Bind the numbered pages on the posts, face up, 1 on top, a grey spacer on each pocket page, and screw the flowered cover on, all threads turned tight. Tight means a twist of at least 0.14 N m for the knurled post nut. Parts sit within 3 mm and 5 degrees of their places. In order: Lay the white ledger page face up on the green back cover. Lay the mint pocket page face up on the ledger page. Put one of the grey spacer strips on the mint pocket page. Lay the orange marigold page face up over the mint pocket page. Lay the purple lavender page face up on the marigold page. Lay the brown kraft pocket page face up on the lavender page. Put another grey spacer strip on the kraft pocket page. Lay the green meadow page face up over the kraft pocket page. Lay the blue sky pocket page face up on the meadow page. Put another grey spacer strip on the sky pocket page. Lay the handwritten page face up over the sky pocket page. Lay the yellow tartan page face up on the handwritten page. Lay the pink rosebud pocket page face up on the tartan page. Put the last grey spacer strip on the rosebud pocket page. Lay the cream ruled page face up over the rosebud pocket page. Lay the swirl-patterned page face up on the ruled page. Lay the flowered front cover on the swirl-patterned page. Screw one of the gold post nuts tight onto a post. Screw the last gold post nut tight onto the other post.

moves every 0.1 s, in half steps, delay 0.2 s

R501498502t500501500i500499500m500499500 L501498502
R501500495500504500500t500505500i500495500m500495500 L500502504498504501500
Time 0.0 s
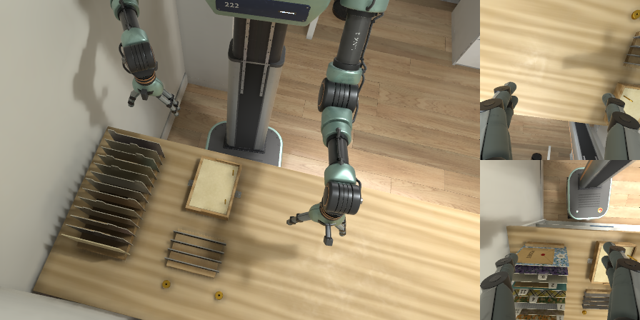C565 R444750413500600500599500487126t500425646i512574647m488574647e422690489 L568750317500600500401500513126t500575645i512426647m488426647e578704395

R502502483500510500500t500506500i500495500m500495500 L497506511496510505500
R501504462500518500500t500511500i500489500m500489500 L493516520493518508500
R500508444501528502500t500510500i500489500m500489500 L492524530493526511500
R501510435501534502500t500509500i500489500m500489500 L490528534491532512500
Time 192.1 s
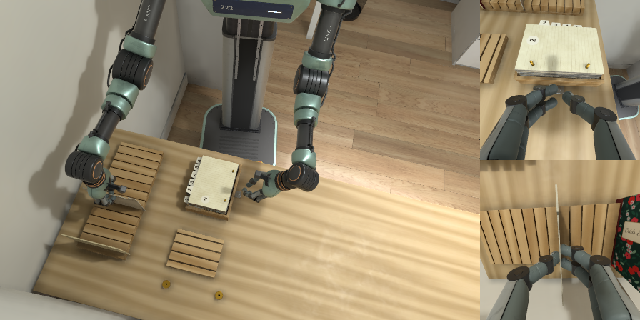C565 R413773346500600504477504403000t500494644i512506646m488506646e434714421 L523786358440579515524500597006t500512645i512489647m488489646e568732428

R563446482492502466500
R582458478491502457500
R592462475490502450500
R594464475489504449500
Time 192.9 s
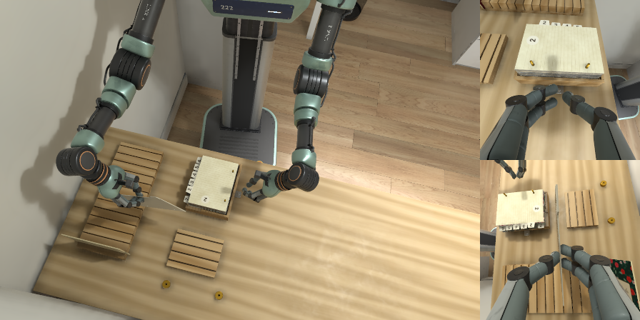C565 R441756338549587493476506403000t500494644i512506646m488506646e434711419 L523786358440579515524500597006t500512645i512489647m488489646e568732428

R560502520522524462500
R544510532530528469500
R531516542536530474500
R524520546540530477500
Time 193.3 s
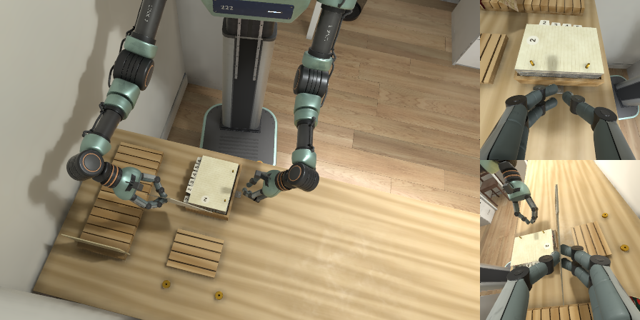C565 R458753338573568490467522408000t500494644i512506646m488506646e435714421 L523786358440579515524500597006t500512645i512489647m488489646e568732428

R522522545538528478500
R522522545538528478500
R522522545541528479500
R522522545541528479500
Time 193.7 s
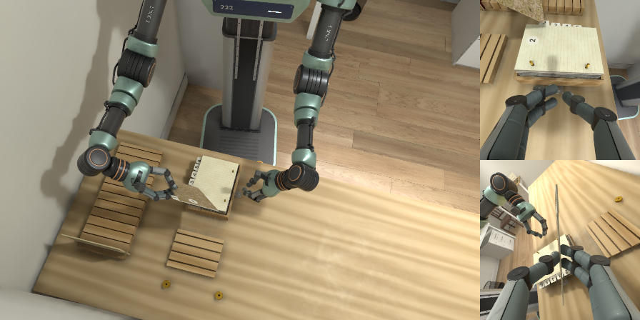C565 R463757346582557491456552427000t500494644i512506646m488506646e435722429 L523786358440579515524500597006t500512645i512489647m488489646e568732428

R523524544541530479500
R523530544539530480500
R524538546539528480500
R522544545539528480500
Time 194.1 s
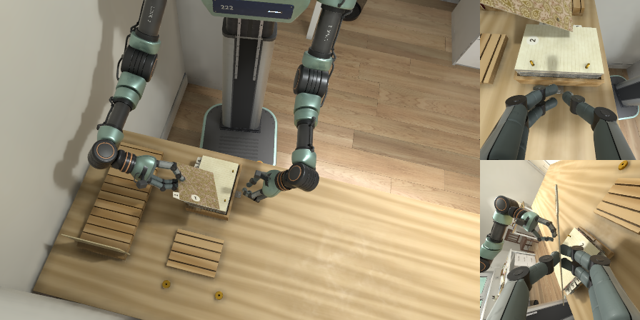C565 R468762355587547488453577457000t500494644i512506646m488506646e434729440 L523786358440579515524500597006t500512645i512489647m488489646e568731428

R522550543536526479500
R520550539533524481500
R516542532527520487500
R510526522518514492500
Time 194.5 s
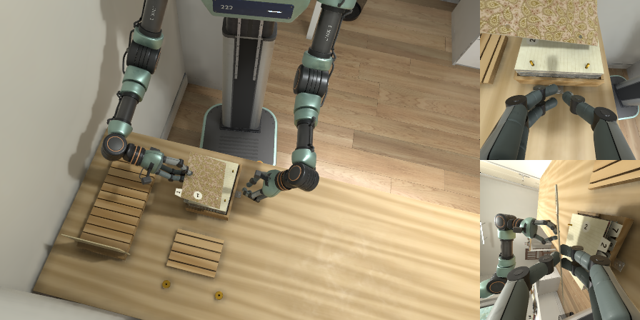C565 R473771364591538482460591490000t500494644i512506646m488506646e435735452 L523786358440579515524500597006t500512645i512489647m488489646e568731428

R506512510
R503504505
R501498502500500500500
hold
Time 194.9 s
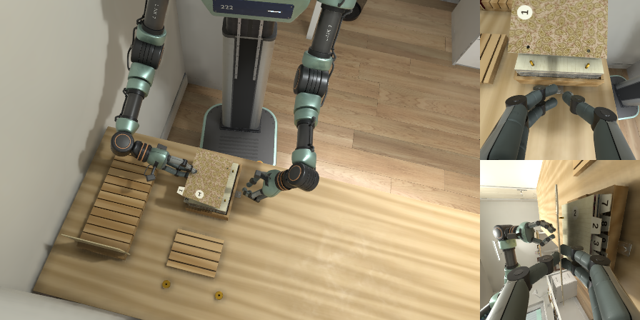C565 R475778369591534478467594508000t500494644i512506646m488506646e437737457 L523786358440579515524500597006t500512645i512489647m488489646e568731428

R503498501
R513498499500498500500
R522500499502498499500
R524506498
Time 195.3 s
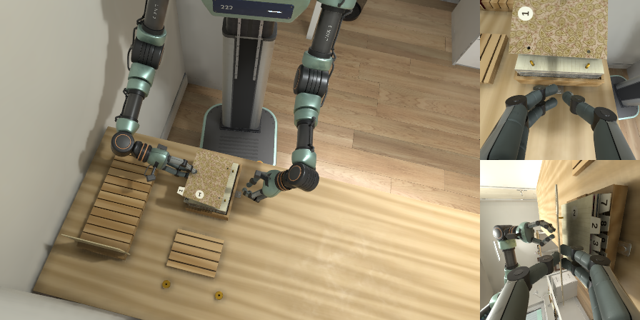C565 R475778369591534478467594508000t500494644i512506646m488506646e437737457 L523786358440579515524500597006t500512645i512489647m488489646e568731428

R520514498
R512516500501500502500
R504516502502500503500
R499516503501500506500
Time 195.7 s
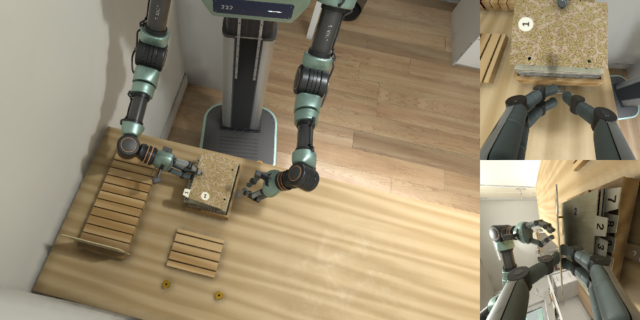C565 R480780368592534479467594509000t500494644i512506646m488506646e440737456 L523786358440579515524500597006t500512645i512489647m488489646e568731428

R498514501501500509500
R498508501502500508500
hold
hold
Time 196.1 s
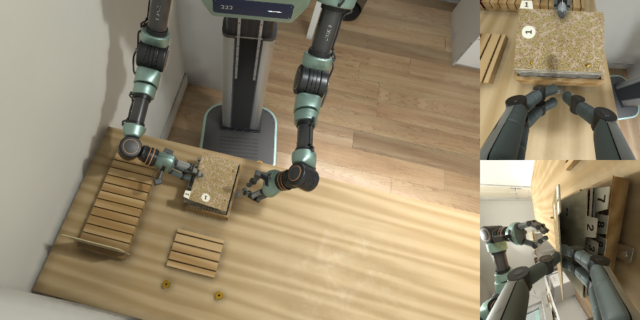C565 R479784368590538479463592510000t500494644i512506646m488506646e441737455 L523786358440579515524500597006t500512645i512489647m488489646e568731428

hold
hold
hold
R501500502
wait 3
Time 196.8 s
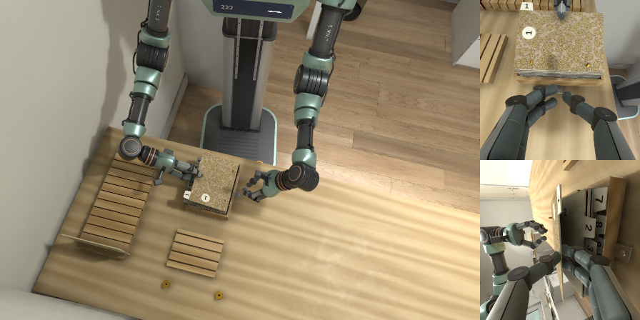C565 R479784368590539480462592510000t500494644i512506646m488507646e441737455 L523786358440579515524500597006t500512645i512489647m488489646e568731428

R501500502501500506500 L512490509500502500500
R501502502502500515500 L525478515500504500500
R499504503503500521500 L543464526500506500500
R499504503504500523500 L554454533500508500500
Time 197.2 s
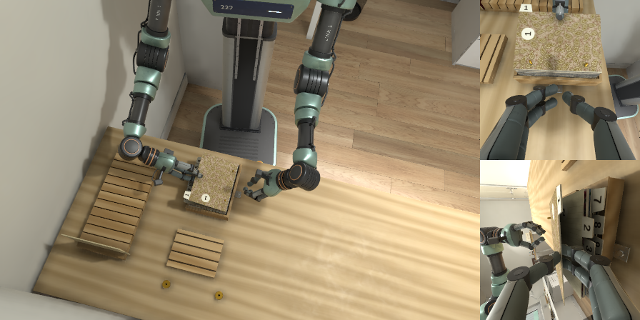C565 R479785368588542480459591511000t500494644i512506646m488507646e441737455 L524785359440579515525500597006t500512645i512489647m488489646e569732429

R502506503506500522500 L562448538500508500500
R501504502506500518500t500515492i500486493m500487493 L559448538500508500500
R499502503503500510500t500505498i500495498m500495498 L548460530502508499500
R499500503500500504500t500499500i500501500m500500499 L532474519502506499500
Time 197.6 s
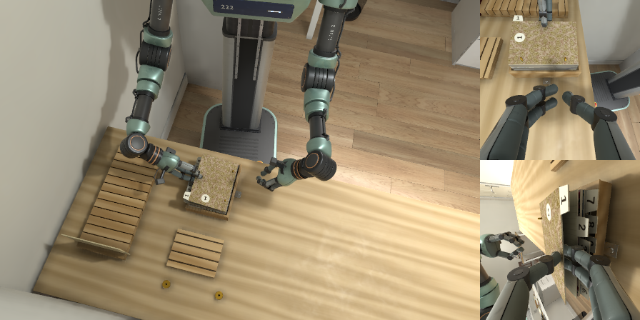C565 R479786368581556481446583514000t500494644i512507647m488507646e443738456 L536775366441579518529501596006t500512645i512489647m488489646e575735434

Rt500497500i500501499m500501499 L515486510
R498498501t500496500i500502499m500502499 L505494504
R484492505498500501500
R470480508m500501500
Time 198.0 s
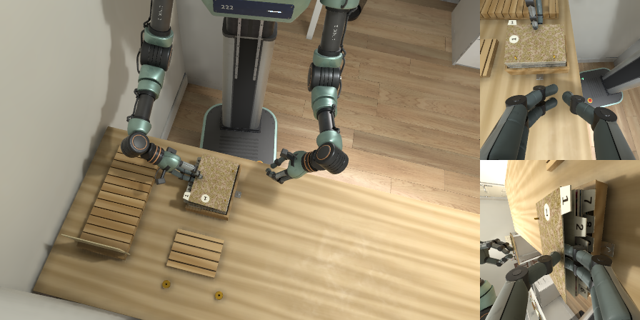C565 R479787368579559482443581514000t500492644i512509647m488510646e444739457 L541771369442579520533500595006t500512645i512489647m488489646e580736436

R467450507497498502500i500501500
R469422499494492506500i500501500
R461428481491478517500t500499500
R448446463486464527500t500498501m500501501
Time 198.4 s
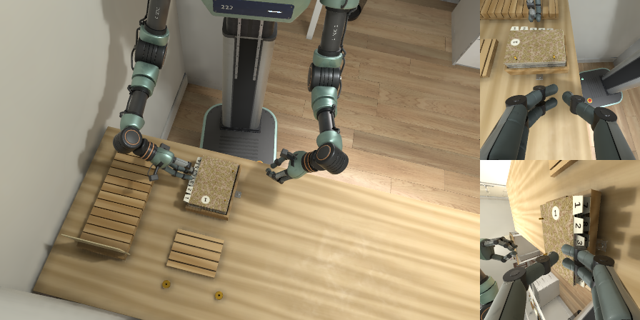C565 R473780369578559481442580512004t500490644i512511646m488511646e439738458 L541771369442579520533500595006t500512645i512489647m488489646e580736436

R442462455484458532500i500501500
R440466456484458532500
R444466459484458532500
R445464460482458533500t500499500
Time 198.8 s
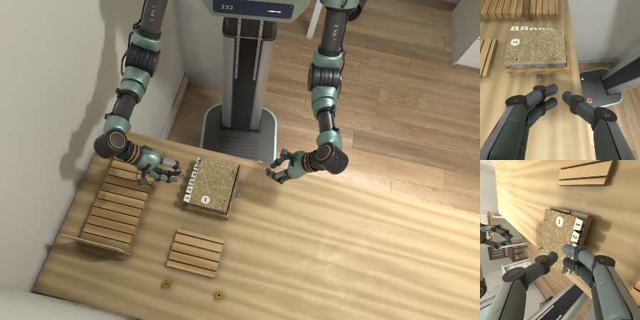C565 R462770361569572493427568487007t500488645i512512646m488512647e435732446 L541771369442579520533500595006t500512645i512489647m488489646e580736436

R442464460482458533500
R442466460482456533500
R444468459482458533500
R444468459482458533500
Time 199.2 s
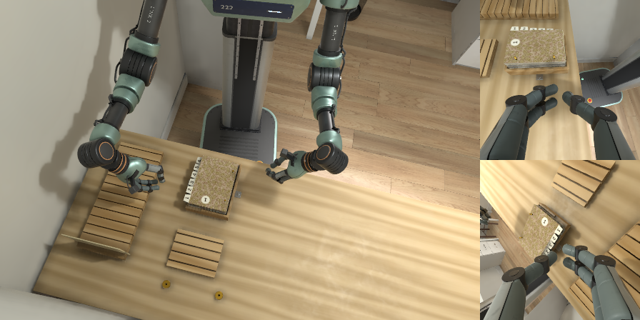C565 R449763352551586502423546457008t500487645i512512646m488512647e435723430 L541771369442579520533500595006t500512645i512489647m488489646e580736436

R442466460482456533500
R445466460482458533500
R445468460482458533500
R445468460481458532500
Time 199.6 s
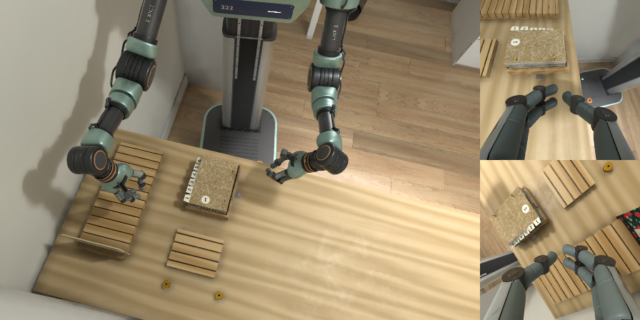C565 R436757343528596503433522429008t500487645i512512646m488512647e437713419 L541771369442579520533500595006t500512645i512489647m488489646e580736436

R446468462481458532500
R448470466483462531500
R460478475488470523500
R472484484491480517500
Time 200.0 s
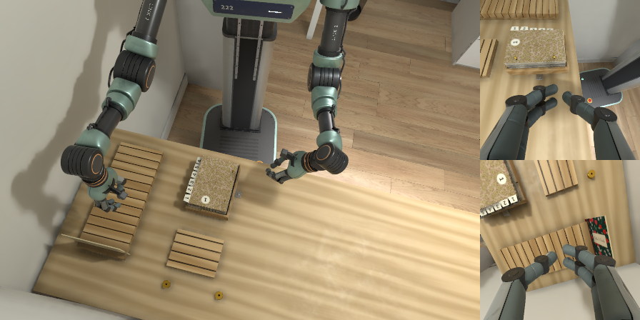C565 R424751334506600495456498410008t500487645i512512646m488512647e438707414 L541771369442579520533500595006t500512645i512489647m488489646e580736436

R487490494494490510500
R497496499
hold
hold
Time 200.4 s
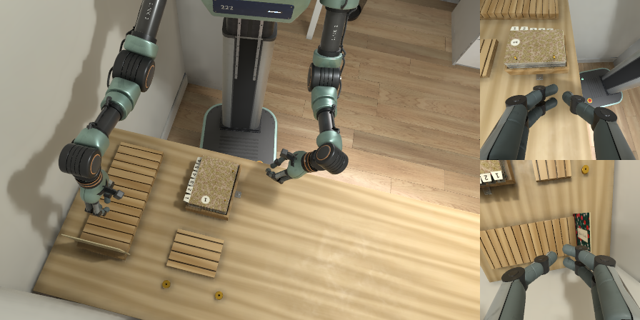C565 R418748330497599490468489406008t500487645i512512646m488512647e438705413 L541771369442579520533500595006t500512645i512489647m488489646e580736436

B500499500
B504492504
B511479510
B519464517
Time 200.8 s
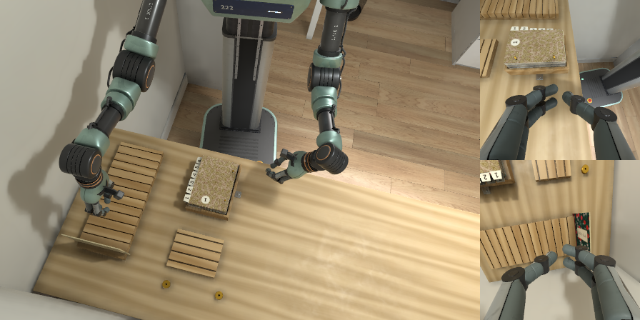C565 R418748330496599490468489406008t500487645i512512646m488512647e438705413 L541771369442579520533500595006t500512645i512489647m488489646e580736436

B524454522
B525452523
B523456521
B518465517
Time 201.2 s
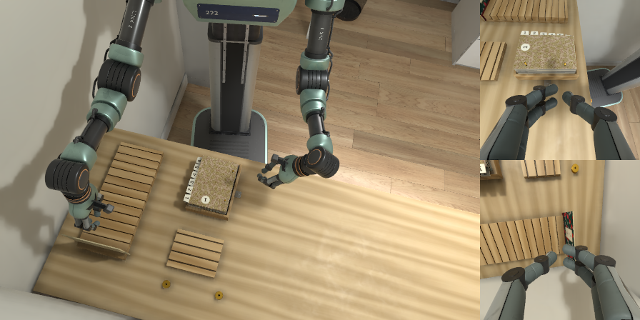C565 R411748317497599489473489404008t500487645i512512646m488512647e428705403 L532771363441579517527500596006t500512645i512489647m488489646e569736433

B511479510
hold
hold
hold
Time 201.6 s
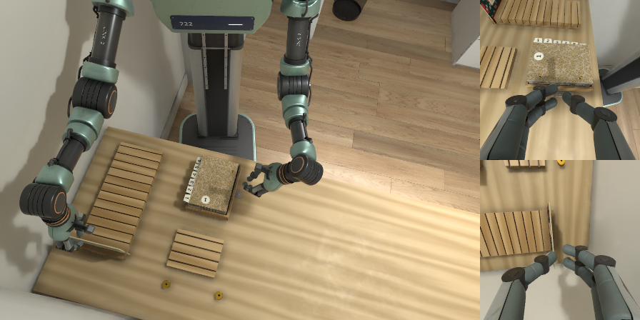C565 R404749306498599490477489403008t500487645i512512646m488512647e417705392 L522771357441579515523499597006t500512645i512489647m488489646e556737429

hold
hold
hold
hold
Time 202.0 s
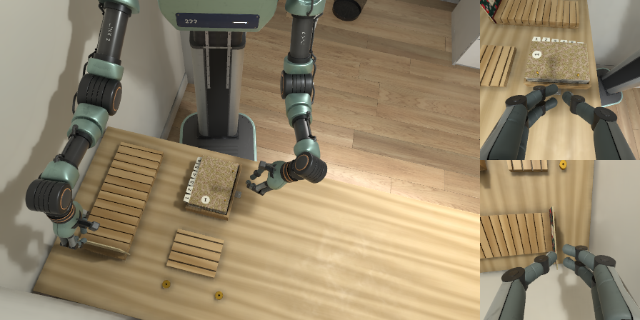C565 R406748308497599489477489403008t500487645i512512646m488512647e417705392 L525771358440579515524500597006t500512645i512489647m488489646e557736429

hold
hold
hold
hold
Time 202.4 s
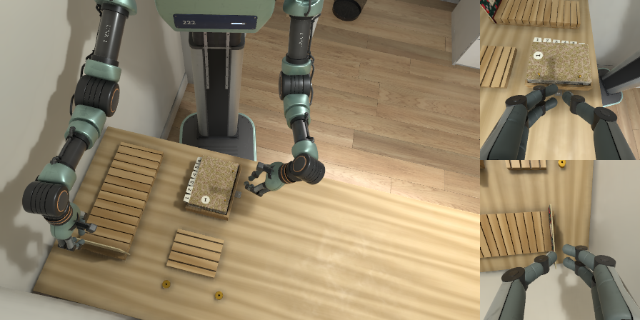C565 R405749307498599489477489403008t500487645i512512646m488512647e417705391 L523771358441579515524500597006t500512645i512489647m488489646e556736428

R499506503e502502496 L500506500e500506496
R501520502e502518496 L500520500e500522496
R502538503e502534496 L501538502e500536496
R501546502e501540497 L501548502e499542498
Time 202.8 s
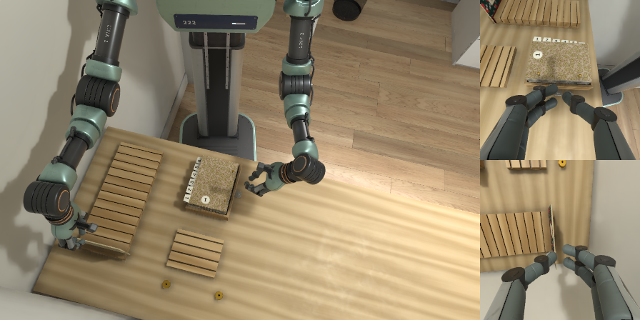C565 R405749307497599489477489403008t500487645i512512646m488512647e417706391 L524771358441579515524500597006t500512645i512489647m488489646e556737428

R501550502e502542499 L501552502e499544498
R501544502e501540497 L499544503e499542498
R500534504e501538497 L500532504e500542496
R500514504e500522496 L501514502e500526496
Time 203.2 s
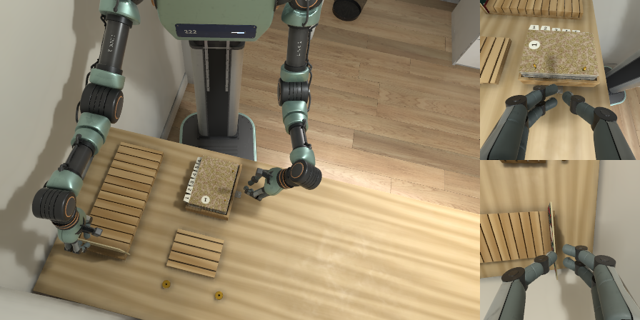C565 R405760307497599489477489403008t500487645i512512646m488512647e417714392 L524783358441579515524500597006t500512645i512489647m488489646e556745428

hold
R501494502
hold
hold
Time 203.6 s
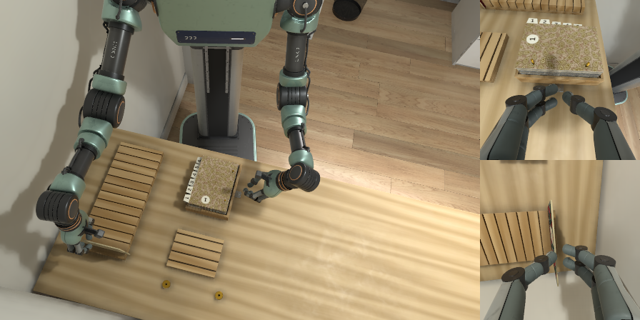C565 R405763307498599489477489403008t500487645i512512646m488512647e417720391 L524786358441579515524500597006t500512645i512489647m488489646e556751428

R500512504
R498526508
R498538513500498500500
R498542513t500502500i500498500m500498499
